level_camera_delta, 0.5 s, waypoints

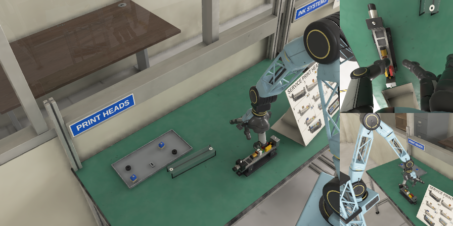R 270 1162 1038, -6 100 5, -41 -7 91, 31, tips 0 -28 176, 30 125 157, 0 26 178, -30 124 157. Base. Camera 1279, -6 68 73, 100 8 0

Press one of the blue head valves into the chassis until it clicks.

R298507541510561518501t500499500i500499501m500500500r500500500 B500500500
